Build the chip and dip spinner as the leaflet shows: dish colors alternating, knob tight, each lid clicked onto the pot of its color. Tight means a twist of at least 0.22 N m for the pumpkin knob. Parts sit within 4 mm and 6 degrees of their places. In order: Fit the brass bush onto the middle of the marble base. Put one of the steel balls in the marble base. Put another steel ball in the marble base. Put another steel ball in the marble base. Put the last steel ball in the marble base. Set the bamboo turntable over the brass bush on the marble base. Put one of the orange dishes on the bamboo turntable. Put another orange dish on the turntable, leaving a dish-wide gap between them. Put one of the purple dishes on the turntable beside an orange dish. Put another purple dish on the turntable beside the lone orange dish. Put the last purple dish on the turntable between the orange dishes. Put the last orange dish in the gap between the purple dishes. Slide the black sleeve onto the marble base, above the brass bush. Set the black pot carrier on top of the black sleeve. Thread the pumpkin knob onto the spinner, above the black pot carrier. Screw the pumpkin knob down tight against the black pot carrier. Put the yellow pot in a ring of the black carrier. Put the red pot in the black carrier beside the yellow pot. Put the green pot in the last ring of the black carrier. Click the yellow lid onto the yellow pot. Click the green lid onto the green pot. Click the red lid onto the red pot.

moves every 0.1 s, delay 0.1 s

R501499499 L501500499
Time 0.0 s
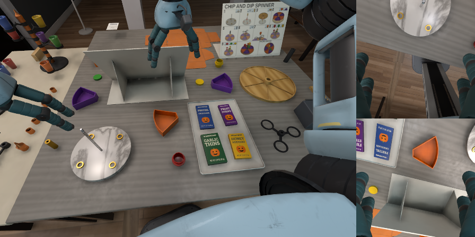C554 R498559351500600500407500464112t519434631i519566631m481566631r481434631e565516317 L429559289500600500593500536112t519566631i519434631m481434631r481566631e384518229 E478554

R501498499 L501498499
R501495499e499496501 L501494499e500495501
R500489499e499490501 L501489499e500489501
R500483499e499483501 L501482499e500482501
R501476499e499477500 L500477499e500477501
R501471499e498473500 L500471499e501473501
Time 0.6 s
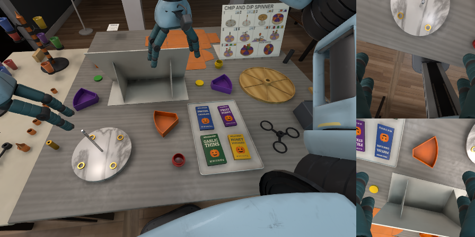C554 R498558351500600500407500464112t519434631i519566631m481566631r481434631e565517317 L429559289500600500593500536112t519566631i519434631m481434631r481566631e384518229 E478554

R501465499e497470499 L500465499e501471501
R500466499e497471500 L501466499e501471501
R501468499e498472500 L501468499e501471501
R501472499e499473501 L501473499e500473501
R501473499e499473501 L501473499e500472501
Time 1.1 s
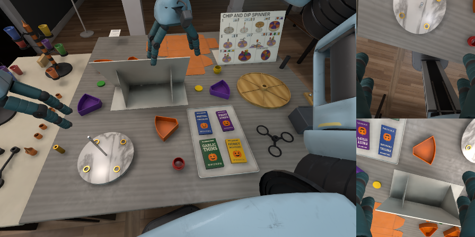C554 R498557351500600500407500464112t519434631i519566631m481566631r481434631e565516316 L429557289500600500593500536112t519566631i519434631m481434631r481566631e384518229 E478554

R501472499e499472501 L501472499e500472501
R501471498e499471500 L500470499e500471501
R501471498e499472500 L500471499e500472501
R501471498e498472500 L500471499e500472501
R500472499e498473501 L501472498e500473501
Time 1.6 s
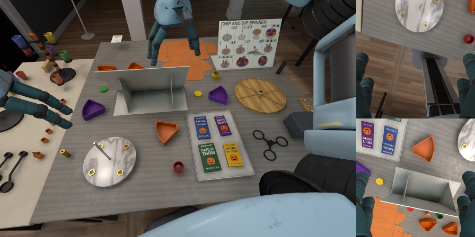C554 R498557351500600500407500464112t519434631i519566631m481566631r481434631e565516316 L429558289500600500593500536112t519566631i519434631m481434631r481566631e384518229 E478554

R500471499e498472501 L501471499e500472501
R500470499e498472501 L501471499e500471501
R501470499e499471500 L501470499e500471501
R501472499e499472501 L501472499e500471501
R501471499e499472501 L501471498e500471501
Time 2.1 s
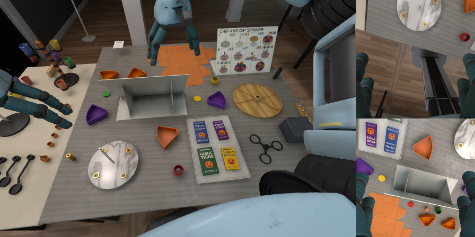C554 R498557351500600500407500464112t519434631i519566631m481566631r481434631e565516316 L429558289500600500593500536112t519566631i519434631m481434631r481566631e385518229 E478554

R501471499e499471501 L501471499e500471501
R501469499e499471500 L501470499e500470501
R501470499e499471500 L500470499e500471501
R501470499e499471500 L500470499e500471501
R501472499e499472501 L501472499e500471501
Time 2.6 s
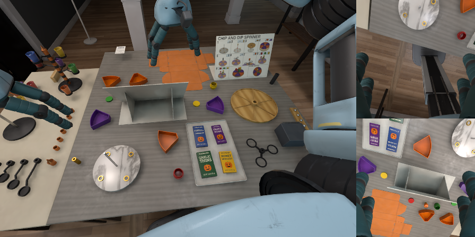C554 R498557351500600500407500464112t519434631i519566631m481566631r481434631e565516316 L429558289500600500593500536112t519566631i519434631m481434631r481566631e385518229 E478554

R501475498e500473501 L501475499e500472501
R501480498e500477501 L501481498e499476501
R501487499e499484501 L501486499e499484501
hold
R500497499 L501496499
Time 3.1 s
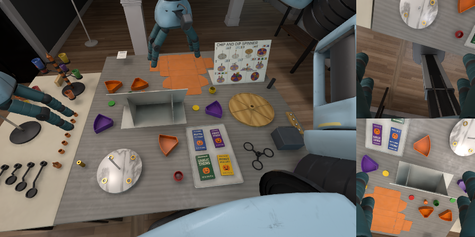C554 R498558351500600500407500464112t519434631i519566631m481566631r481434631e565516316 L429559289500600500593500536112t519566631i519434631m481434631r481566631e384518229 E478554

hold
hold
hold
E501500
E514502
E540506
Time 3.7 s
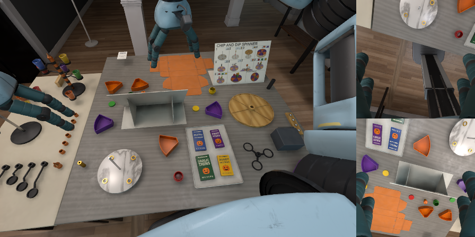C554 R498559351500600500407500464112t519434631i519566631m481566631r481434631e565516316 L430559289500600500593500536112t519566631i519434631m481434631r481566631e384518229 E479554

E568510
E582513
E572511
E546507
hold
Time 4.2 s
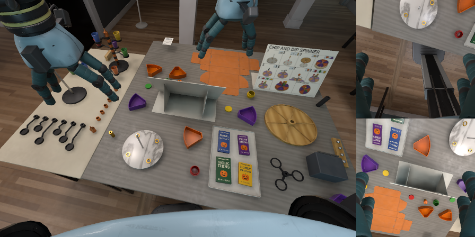C557 R536558346500600500400500496112t519434631i519566631m481566631r481434631e589515292 L451558309500600500600500505112t519566631i519434631m481434631r481566631e389517267 E497557

hold
hold
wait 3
L501500498
L505502496498501496500
L514506492494502489500
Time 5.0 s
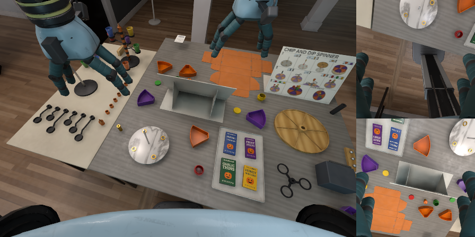C557 R541557345500600500400500500112t519434631i519566631m481566631r481434631e592515288 L455558312500600500600500500112t519566631i519434631m481434631r481566631e391517272 E500557

L526508486488504479500
L541507481482504467500e492520504
L557499479478502454500e489526503
L568484484476497442500e488531502
L572465497475489432500e486537500
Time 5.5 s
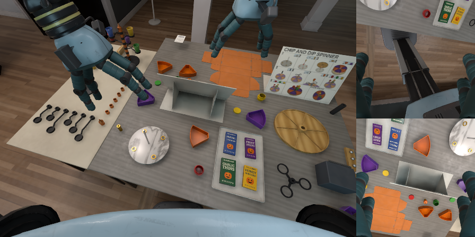C557 R541558345500600500400500500112t519434631i519566631m481566631r481434631e592515288 L470560305536591480593463499112t519566631i519434631m481434631r481566631e389523273 E500557

L563446519474477427500e485541497
L544436550472463426500e484543493
L514439583469448431500e483543487
L479461613464436440500e483544483
L443498630458427453500e484541478
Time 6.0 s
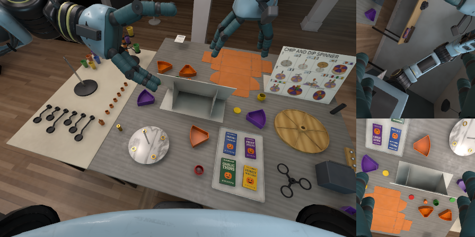C557 R541557345500600500400500500112t519434631i519566631m481566631r481434631e592515288 L492538320598514490517413546112t519566631i519434631m481434631r481566631e384537272 E500557

L413544630451424468500e486537474
L394589611445426482500e486532473
L387624577440434494500e489525473
L392643538437444503500e491520474
L404645500437456507500e492514475
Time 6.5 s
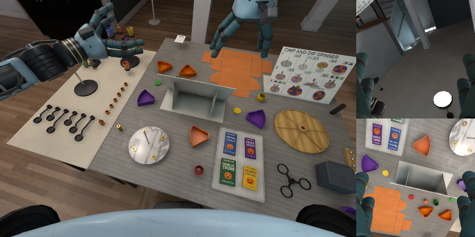C557 R541558345500600500400500500112t519434631i519566631m481566631r481434631e592515288 L457561367565506575431464563112t519566631i519434631m481434631r481566631e378551263 E500557

L422632472441467509500e494510479
L440612455447477509500e496505485
L457587450456484507500e497504487
L472561456466490505500
L484537469478494503500
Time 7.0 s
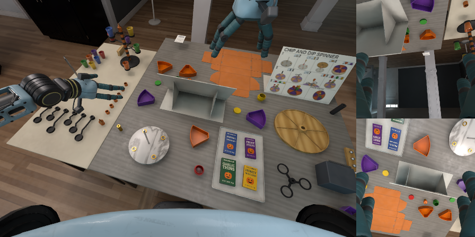C557 R541557345500600500400500500112t519434631i519566631m481566631r481434631e592515288 L429609356531567568411496545112t519566631i519434631m481434631r481566631e375554254 E500557

L493518483
hold
L500501497498500501500
hold
hold
